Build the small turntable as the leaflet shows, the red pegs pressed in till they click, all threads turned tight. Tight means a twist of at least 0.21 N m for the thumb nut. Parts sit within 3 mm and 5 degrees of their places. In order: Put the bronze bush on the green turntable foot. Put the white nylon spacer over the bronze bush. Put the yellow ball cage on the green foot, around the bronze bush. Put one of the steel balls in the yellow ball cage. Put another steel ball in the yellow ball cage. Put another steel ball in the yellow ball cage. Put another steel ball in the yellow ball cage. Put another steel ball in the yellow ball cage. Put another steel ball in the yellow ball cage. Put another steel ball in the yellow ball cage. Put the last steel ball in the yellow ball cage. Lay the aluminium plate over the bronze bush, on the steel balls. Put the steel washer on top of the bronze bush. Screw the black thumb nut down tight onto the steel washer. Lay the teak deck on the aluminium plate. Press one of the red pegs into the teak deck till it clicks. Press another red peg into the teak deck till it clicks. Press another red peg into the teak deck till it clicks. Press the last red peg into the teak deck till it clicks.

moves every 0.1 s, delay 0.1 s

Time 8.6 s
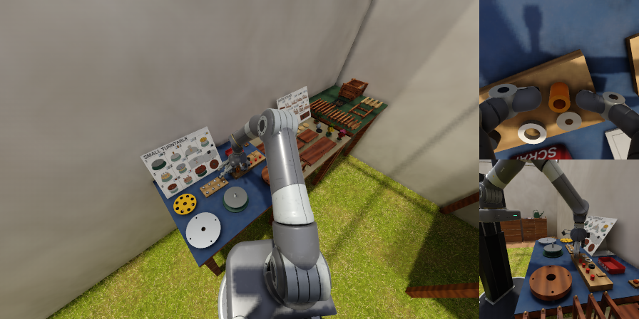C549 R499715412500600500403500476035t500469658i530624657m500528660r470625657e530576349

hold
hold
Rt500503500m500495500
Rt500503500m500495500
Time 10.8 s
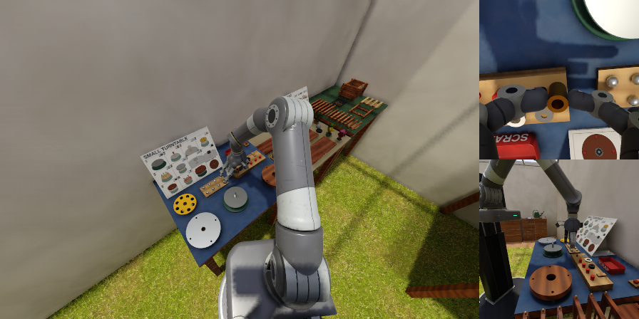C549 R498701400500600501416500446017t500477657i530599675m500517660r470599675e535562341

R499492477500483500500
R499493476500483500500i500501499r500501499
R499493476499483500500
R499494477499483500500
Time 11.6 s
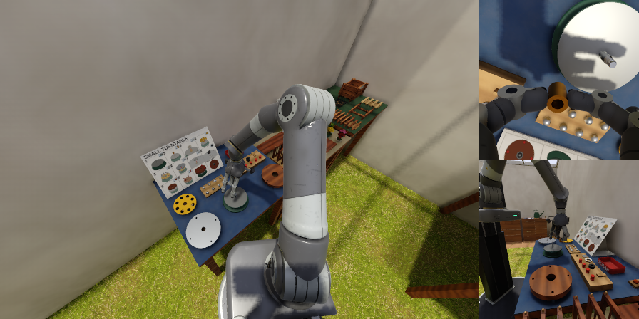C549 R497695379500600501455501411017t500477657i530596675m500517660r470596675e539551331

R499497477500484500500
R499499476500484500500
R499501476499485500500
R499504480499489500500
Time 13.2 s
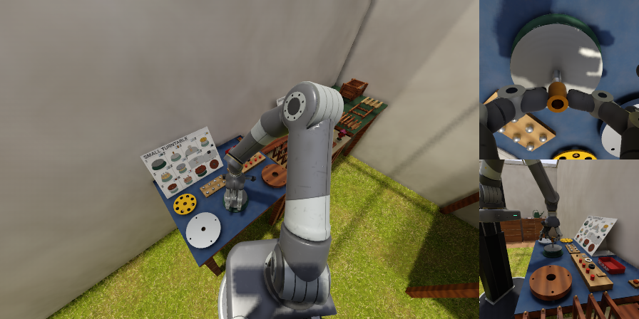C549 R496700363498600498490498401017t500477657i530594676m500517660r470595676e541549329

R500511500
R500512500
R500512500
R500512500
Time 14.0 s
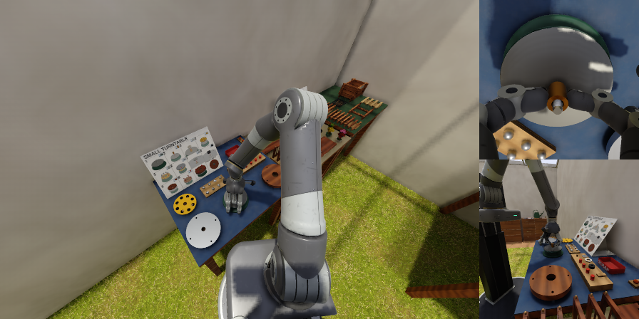C549 R496710363498600498490498401017t500477657i530594676m500517660r470595676e537555335

Rt500504499m500492495r500499500
hold
hold
Rt500502499m500496498
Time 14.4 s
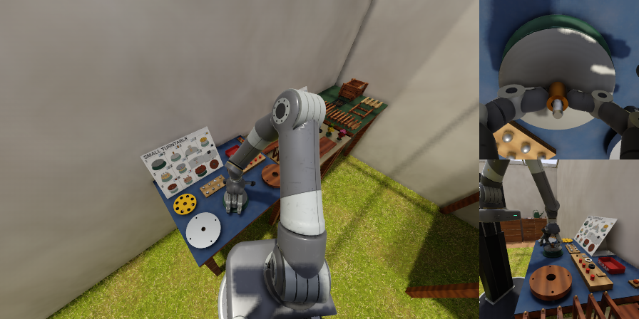C549 R496711363498600498490498401016t500477658i530594676m500517659r470594676e537556335

R500500500t500500499m500500501r500501500
Rt500499500m500502501
Rt500497500m500503500
Rt500496500m500504500
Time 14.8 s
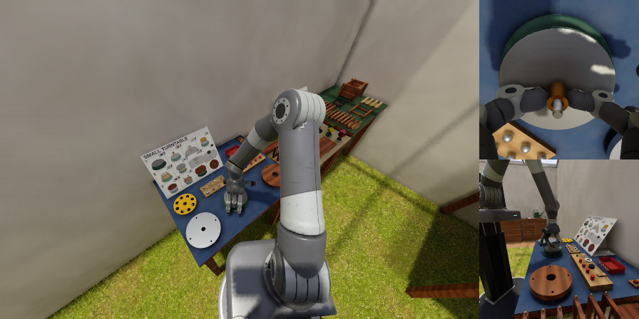C549 R496711363498600499490498401019t500476658i530594676m500518660r470595676e537555335

R500498500t500492500i500509496m500509499r500508496
R500491499t500488501i500519490m500514500r500518490
R500482500m500512500r500520488
R501475502t500494500i500516489r500519488
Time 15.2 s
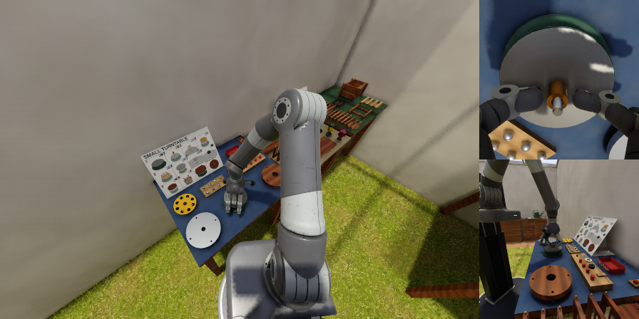C549 R496708363498600499490498401039t500467658i530607670m500529660r470607670e539553333

R501472507500501500500i500513490r500513491
R502477520500502500500i500511492r500508493
R504485535500503500500r500504496
R505493546499503499500i500503498r500503497
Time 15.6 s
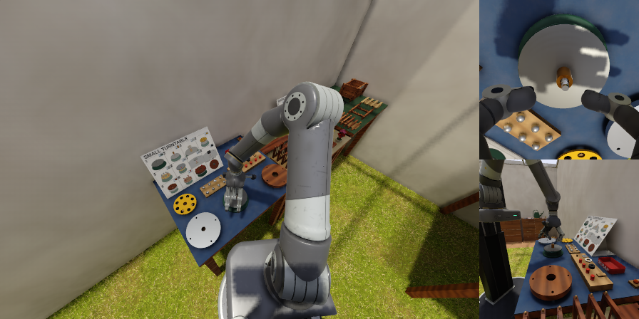C549 R496698367498600499488499401047t500463657i530621660m500534660r470622659e542549330

R505498551500503499500r500503497
R505501552501504500500r500503497
R505503552501504500500r500503497
R506505552501504499500r500503497
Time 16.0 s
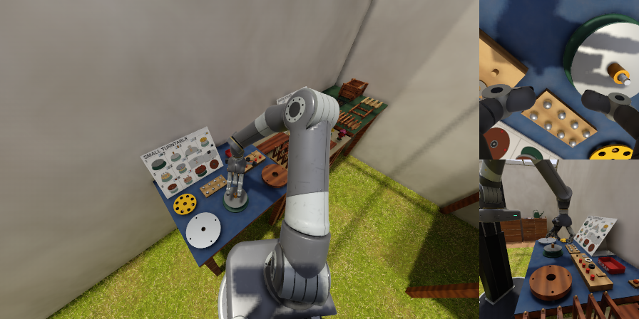C549 R499696388498600499483499401048t500463658i530624658m500534660r470619662e545557336

R505507551501504499500r500503497
R504510551501504499500i500501499r500506495
R505512551501504500500r500507494
R505514547502503500500r500508493
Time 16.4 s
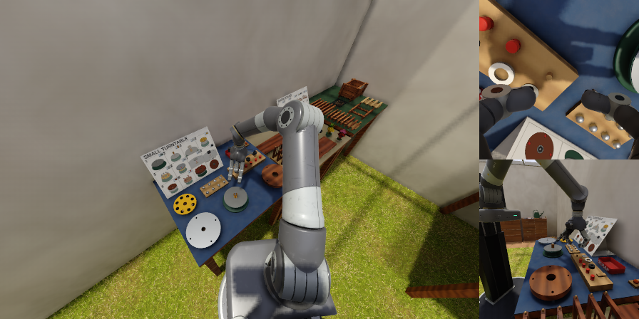C549 R501699411499600499477498403048t500463658i530624658m500534660r470618663e544570346

R505516541502503499500r500503497
R502517529
R501516518501501500500
R501510508
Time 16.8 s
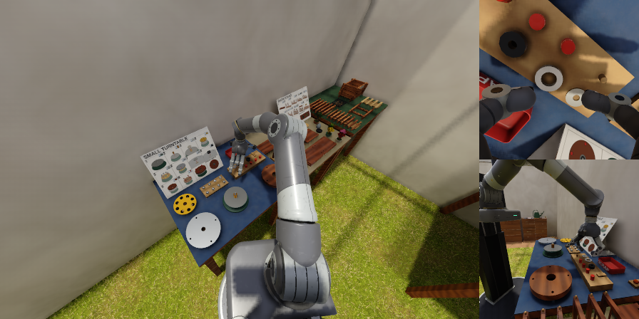C549 R503706429500600499473499404048t500463658i530624658m500534660r470624657e540586354

hold
hold
hold
R500506500
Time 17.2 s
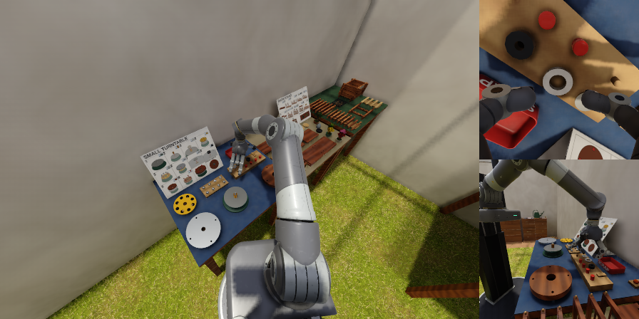C549 R503709431500600499473499404048t500463658i530624658m500534660r470624657e539589355

R500511501
R499515501
R499516500
R500514500
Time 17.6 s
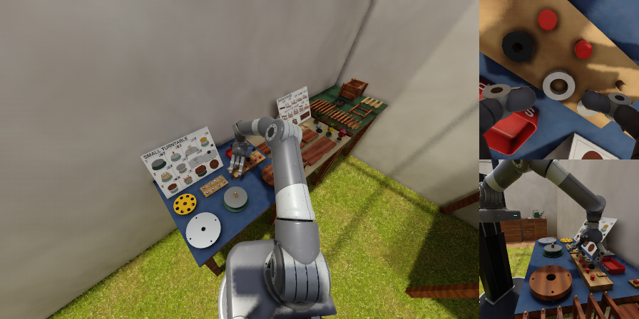C549 R503713431500600500473500404048t500463658i530624658m500534660r470624657e539591356

R500509501
R500505500
hold
hold
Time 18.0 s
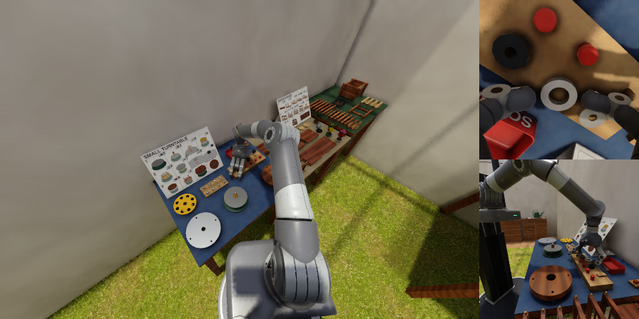C549 R503717431500600500473500404047t500463658i530624658m500534660r470624657e538595357

R500500500t500505500i500501499m500495500
hold
Rt500504500
R500500500500501500500t500506500m500496500
Rm500496500
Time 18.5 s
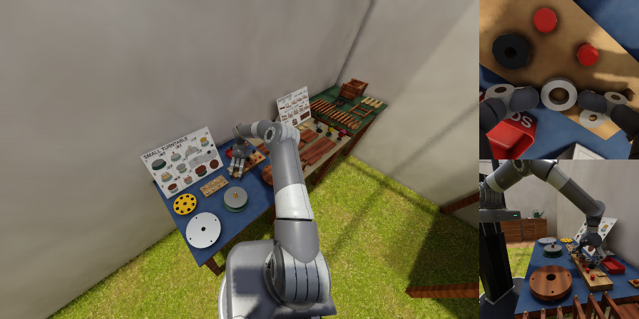C549 R503717431500600500473500404039t500467658i530623659m500530660r470624657e539594356

Rm500496500
Rt500499500m500499500
Rt500501499i500499501m500496498r500495504
Ri500495504r500493506
Rt500503499i500492506m500495498r500492506
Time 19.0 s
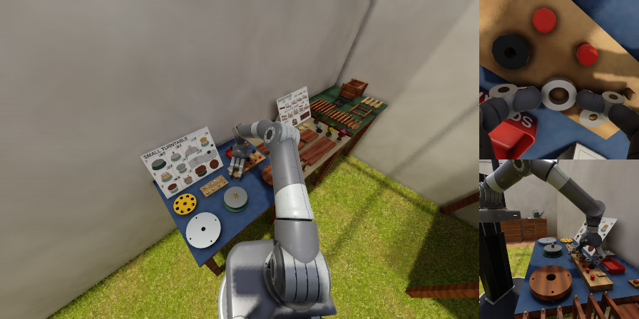C549 R503717431500600500472500404035t500469658i530623659m500528660r470624658e538594356

Ri500492506r500492506
R500499500i500492506r500492506
R500494500i500492505r500492505
R500488498t500503499i500492505r500492505
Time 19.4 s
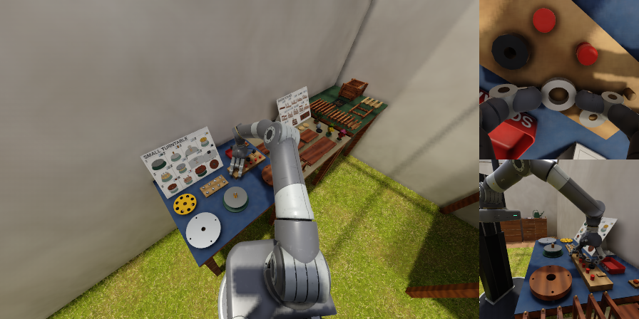C549 R503717431500600500472500404033t500470658i530614666m500527659r470614665e538594356

R500484493t500503499r500492505
R500481486500499500500i500494503r500493504
R500480476500498500500i500494503m500496500r500494504
R500481467500497500500i500495503
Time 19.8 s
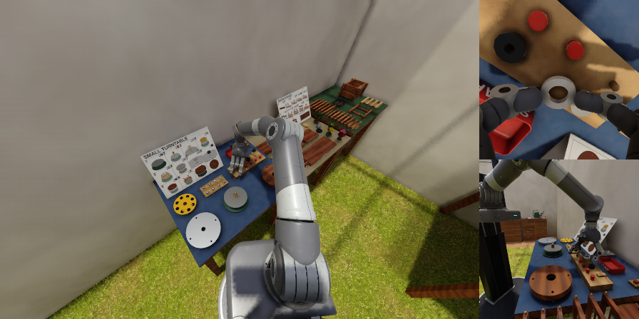C549 R503710428500600500472500404032t500471658i530605671m500526659r470604671e540587354

R499482460500496500500t500503499
R499483455499497500500
R498484452499497500500t500504499m500495498r500499500
R498486452499497500500
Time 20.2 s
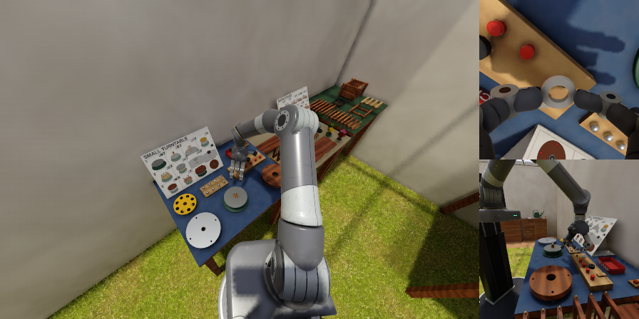C549 R502702409500600501478501403032t500471658i530601674m500526660r470601674e544567344

R498488451499497500500
R497490451499496500500
R497492451499496500500
R497494451499497500500
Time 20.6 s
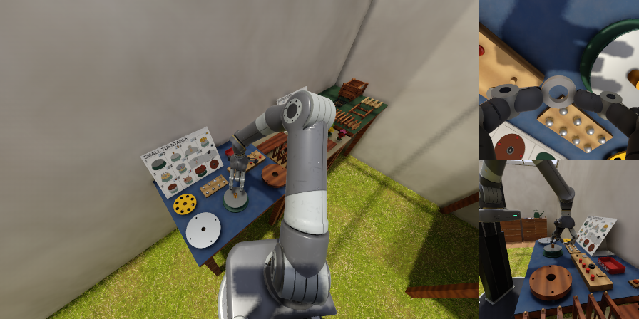C549 R501697390500600501482501402031t500471658i530600674m500526660r470600674e544556336

R496496455499497500500
R494499461498497499500
R493503469498497499500
R493506476499497500500
